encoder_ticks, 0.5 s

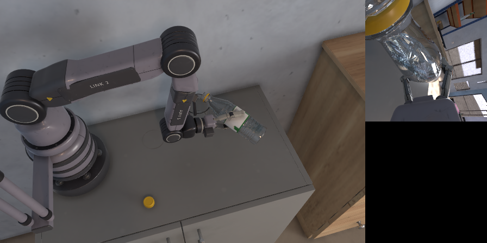R joints 8 73 122 -7 -96 -82, 503 -43 108, 99 -1 -15, 14 -18 97, 59. Camera 261 -516 853, 10 56 -82, 97 -25 -6
2135,2879,3433,1968,955,1118,59

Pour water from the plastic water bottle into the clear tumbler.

2133,2893,3425,1976,893,1050,55
